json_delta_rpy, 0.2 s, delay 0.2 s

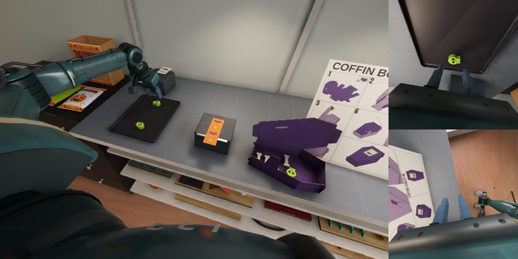R 507 -326 1013, -3 -19 -98, -97 -22 7, 24. L 543 516 901, 36 3 -93, -10 99 0, 45. Base. Head 31 45. Camera 99 43 1304, 61 37 -70, 52 -85 0

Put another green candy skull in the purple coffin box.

{"left": {"position": {"x": 0.5, "y": -0.5, "z": -17.4}, "rotation": {"roll": 0.0, "pitch": 0.0, "yaw": -0.8}, "grip": 0.43}}
